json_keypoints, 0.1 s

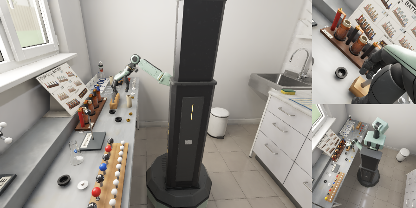R 157 466 165, 0 1 -100, -18 98 1, 56, tips 19 19 148, 31 93 150, 8 94 150, -13 48 80. Base. Camera -1045 278 627, 90 -6 -44, -6 -100 1
{"arm": {"points": [156.7, 465.0, 284.6, 163.6, 429.1, 164.2, 150.1, 503.6, 165.1], "thumb": [19.3, 18.7, 148.4], "index": [31.1, 93.4, 149.9], "middle": [7.9, 93.6, 149.8], "ring": [-13.4, 48.2, 79.7]}, "base": [0.0, 0.0, 0.000]}

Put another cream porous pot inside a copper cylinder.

{"arm": {"points": [187.5, 433.3, 275.5, 194.2, 396.0, 155.6, 180.7, 470.4, 155.5], "thumb": [19.4, 18.5, 148.4], "index": [31.1, 93.1, 149.8], "middle": [7.8, 93.3, 149.7], "ring": [-13.4, 48.2, 79.9]}, "base": [0.2, 0.0, 0.001]}
